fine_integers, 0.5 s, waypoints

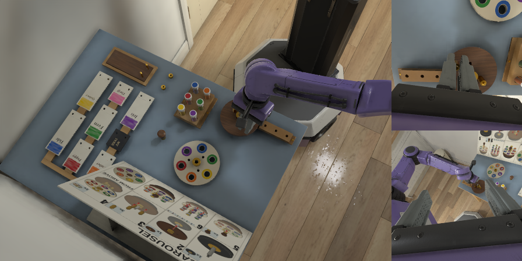R 356 -66 582, 24 75 -61, 83 -49 -27, 94. L 470 181 68, 26 5 -97, 19 -98 0, 10. Camera 775 455 1137, -17 -31 -93, -75 66 -9
35617,-6595,58239,-21251,-10403,-8046,9400,47032,18083,6848,-30762,-3016,-4088,1037

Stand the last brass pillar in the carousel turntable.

35608,-6566,58231,-21252,-10403,-8052,9400,47601,15190,6612,-30794,-2888,-4057,45
